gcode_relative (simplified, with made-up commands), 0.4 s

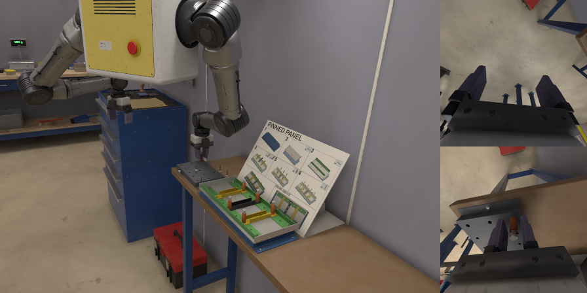R 429 69 55, 0 0 -100, 86 -50 0, 26. L 264 410 210, 0 0 -100, 0 -100 0, 94. Base. Camera -724 -710 625, 81 48 -35, 52 -85 3

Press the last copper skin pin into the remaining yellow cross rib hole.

T1 G91 G1 X-0.3 Y-0.3 Z-2.7 A-0.2 B-0.1 C0.0 S26.4
